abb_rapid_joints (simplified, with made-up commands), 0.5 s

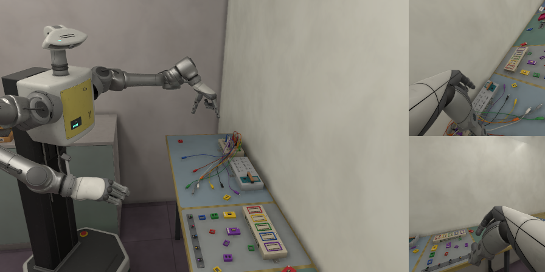R joints 26 115 -50 113 -118 -15 -99, 537 -419 280, 43 60 -67, 90 -22 38, 8, tips 17 33 122, 19 68 124, 7 46 80, -11 44 71. L joints 62 60 -39 123 59 -97 66, 636 222 333, 0 0 -100, -100 0 0, 74, tips 9 10 133, 17 -112 134, 6 -47 81, -11 -43 72. Torso joints 747. Base. Camera 967 -1196 901, -21 88 -42, 97 25 5
T_ROB_R: MoveAbsJ [26.1,114.6,-50.4,113.0,-118.3,-15.1,-98.7], v10, fine, tool0;
T_ROB_R: g_MoveTo 8.3;
T_ROB_R: Set_thumb [16.8,32.9,122.0];
T_ROB_R: Set_index [18.5,68.3,123.9];
T_ROB_R: Set_middle [7.1,46.5,79.5];
T_ROB_R: Set_ring [-11.1,43.8,70.9];
T_ROB_L: MoveAbsJ [62.4,59.6,-39.4,123.4,58.9,-96.7,65.8], v10, fine, tool0;
T_ROB_L: g_MoveTo 73.6;
T_ROB_L: Set_thumb [8.7,10.1,133.0];
T_ROB_L: Set_index [16.6,-112.1,134.2];
T_ROB_L: Set_middle [6.3,-47.3,80.6];
T_ROB_L: Set_ring [-10.8,-43.2,71.6];
Set_torso [747.4];
Set_base [0.0,0.0,0.0];

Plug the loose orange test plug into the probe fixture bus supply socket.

T_ROB_R: MoveAbsJ [26.1,114.5,-50.5,113.0,-118.1,-15.2,-99.0], v10, fine, tool0;
T_ROB_R: g_MoveTo 8.0;
T_ROB_R: Set_thumb [17.2,33.1,122.8];
T_ROB_R: Set_middle [7.1,46.5,79.7];
T_ROB_R: Set_ring [-11.1,43.9,70.7];
T_ROB_L: MoveAbsJ [47.3,54.0,-29.3,120.2,59.5,-85.1,59.0], v150, fine, tool0;
T_ROB_L: g_MoveTo 73.4;
T_ROB_L: Set_thumb [8.8,9.9,133.1];
T_ROB_L: Set_index [16.4,-112.4,134.8];
T_ROB_L: Set_middle [6.4,-46.7,81.2];
T_ROB_L: Set_ring [-10.8,-43.6,72.1];
